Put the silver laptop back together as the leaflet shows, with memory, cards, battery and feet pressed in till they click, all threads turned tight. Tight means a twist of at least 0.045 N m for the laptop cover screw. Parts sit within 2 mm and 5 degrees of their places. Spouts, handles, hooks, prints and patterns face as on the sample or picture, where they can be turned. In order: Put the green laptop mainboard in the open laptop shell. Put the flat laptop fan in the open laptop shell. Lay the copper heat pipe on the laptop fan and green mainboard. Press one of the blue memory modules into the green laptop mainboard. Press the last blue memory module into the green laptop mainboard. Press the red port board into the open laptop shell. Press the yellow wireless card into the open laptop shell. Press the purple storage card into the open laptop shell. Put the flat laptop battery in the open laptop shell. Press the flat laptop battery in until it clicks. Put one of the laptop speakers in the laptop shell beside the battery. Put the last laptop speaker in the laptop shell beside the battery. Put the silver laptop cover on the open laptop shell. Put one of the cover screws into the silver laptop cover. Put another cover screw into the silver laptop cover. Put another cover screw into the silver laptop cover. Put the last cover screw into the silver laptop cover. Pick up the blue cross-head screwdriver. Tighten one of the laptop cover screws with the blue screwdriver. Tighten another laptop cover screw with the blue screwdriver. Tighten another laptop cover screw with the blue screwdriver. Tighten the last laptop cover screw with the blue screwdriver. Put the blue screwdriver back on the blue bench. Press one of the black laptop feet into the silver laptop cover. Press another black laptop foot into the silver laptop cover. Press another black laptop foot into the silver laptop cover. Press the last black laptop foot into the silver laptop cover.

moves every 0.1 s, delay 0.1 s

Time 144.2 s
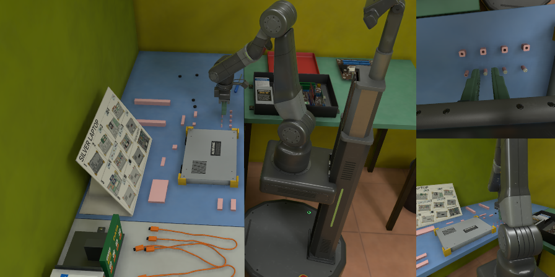C540 R518781626500600500493500400018e559651583

hold
hold
hold
R499500499
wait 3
R500503500500499500500
R500507501
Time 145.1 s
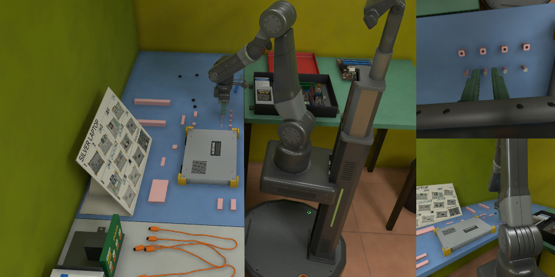C540 R518781626500600500493500400018e559651583

R500508501
R500506500
R500503499
R501501499
hold
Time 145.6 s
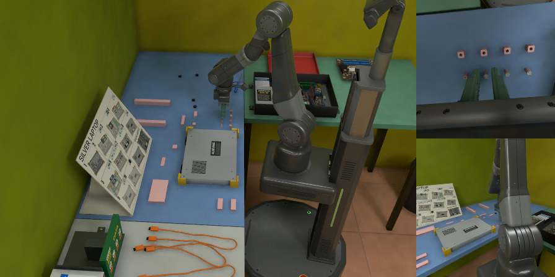C540 R518784626500600500494500400018e556652584

R501500500500500500497
R500500500500500500496
hold
hold
R501499499500500500497
hold
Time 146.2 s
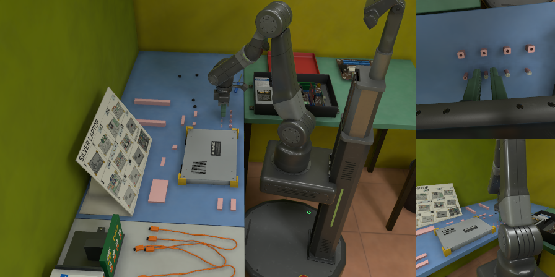C540 R518785626500600500494500400014e556652585

R500500499500500500497
R500500500
R500500500500500500497
hold
hold
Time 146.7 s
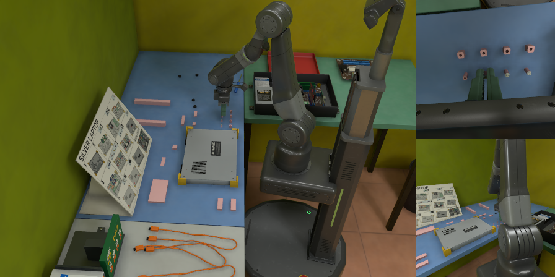C540 R518784626500600499494500400004e556652585

hold
R500498500
R500495499500500500509
R500487499
R499480496500499500500
R493478481500496500500
R486482463500492500500
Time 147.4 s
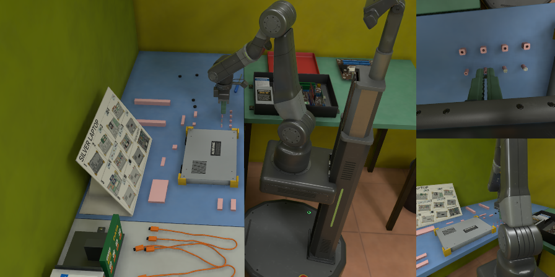C540 R518780625500600499494500400005e560651582

R482490452500489500500
R481497448500488500500
R480500446499488500500
R480500446499488500500
R480500446499488500500
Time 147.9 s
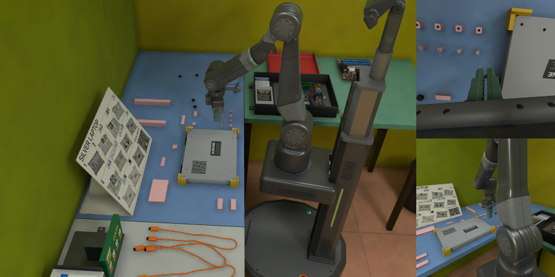C540 R508775602501600500513500401005e564649572

R480500446499488501500
R480501446499487501500
R480501446499487500500
R479500446499488500500
R479500447499488500500
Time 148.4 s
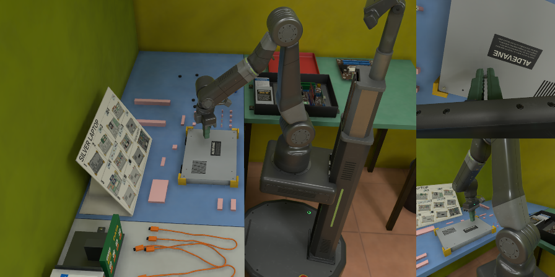C540 R497775573501600501535500406005e561650564

R480500447499488500500
R480500446499488500500
R479500446499488501500
R480500448499488500500
R482500452499489500500
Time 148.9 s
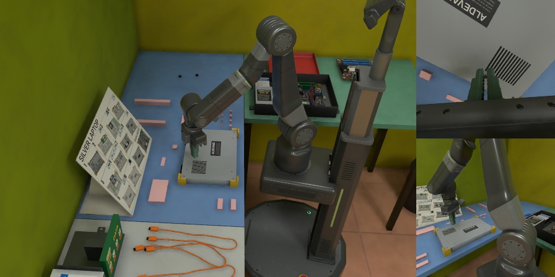C540 R486775545500600500555500416005e553653553

R484501459499490500500
R490506475
R496510489500498501500
R500507498500499501500
R501502500
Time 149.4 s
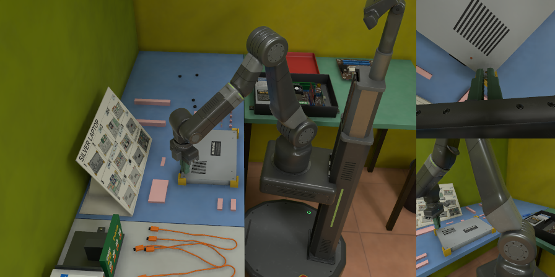C540 R479777527500600500566500425005e546657545

hold
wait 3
R501499502
hold
R501499502
hold
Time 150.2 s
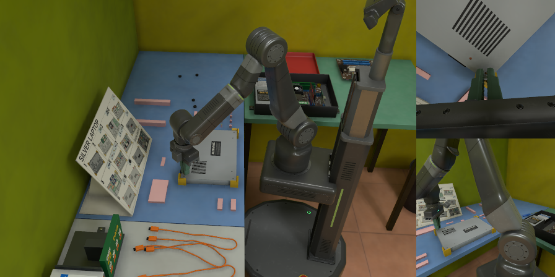C540 R479778527500600500566500425005e546657544

hold
R500502500
R500504500
R500504500
R500502501
